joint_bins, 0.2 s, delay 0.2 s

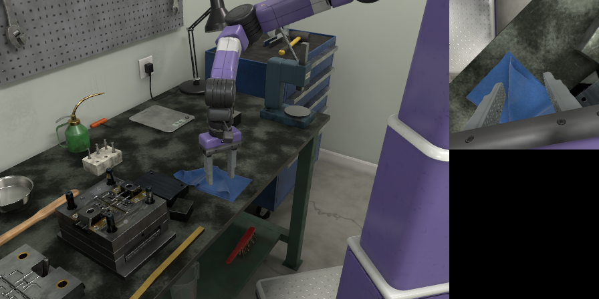R joints -62 69 -107 93 -113 76 -35, 147 467 69, 0 0 -100, -27 96 0, 60. Torso joints 607. Camera -808 672 734, 84 -19 -51, -22 -98 1

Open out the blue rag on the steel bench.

127 128 128 129 127 128 128 138 128
